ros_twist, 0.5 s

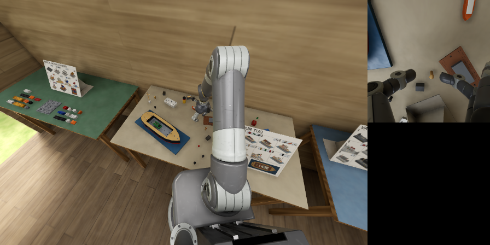R 602 -52 119, 0 0 -100, 56 -83 0, 48, tips 0 -39 164, 30 121 160, 0 32 160, -30 124 157. Base. Camera 12 148 927, 57 -7 -82, -12 -99 0

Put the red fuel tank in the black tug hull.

twist: {linear: {x: -0.013, y: -0.190, z: -0.010}, angular: {x: 0.00, y: 0.00, z: 1.08}}
gripper: {position: 0.038}
thumb: {thumb_x: 0.000, thumb_y: 0.006, thumb_z: 0.002}
index: {index_x: 0.000, index_y: -0.007, index_z: 0.006}
middle: {middle_x: 0.000, middle_y: -0.016, middle_z: -0.006}
ring: {ring_x: 0.000, ring_y: -0.003, ring_z: 0.002}
cmd_vel: {linear: {x: 0.000, y: 0.000}, angular: {z: 0.000}}
